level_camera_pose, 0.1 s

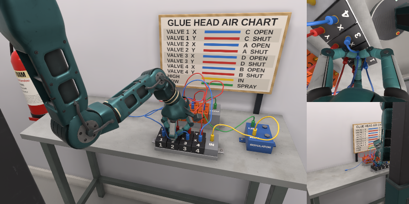R 56 481 606, 0 100 0, -97 0 -23, 7, tips 0 -12 136, 10 6 136, -11 6 136. Base. Camera 534, -3 48 87, 100 5 0
R514620401500600500403500477007t500500500i500500500m500500500 B500500500

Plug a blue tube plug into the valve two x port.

R514623401500600500403500477000t500513491i482490484m518490485
